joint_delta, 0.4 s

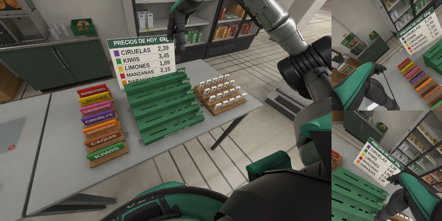R joints 88 53 -55 104 -114 94 -138, 529 -223 372, 0 0 -100, 100 0 0, 96, tips 15 -12 123, 21 106 124, 4 106 125, -13 107 122, -28 104 102. L joints 90 57 -40 114 75 -111 45, 438 244 449, 0 0 -100, -100 0 0, 96, tips 15 12 123, 21 -106 124, 4 -106 125, -13 -107 122, -28 -104 102. Torso joints 301. Base. Head -20 47. Camera 105 -26 532, 60 -23 -77, -34 -94 2

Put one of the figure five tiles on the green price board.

R499501501500501499499500 L501498499500499499501500 B490410495
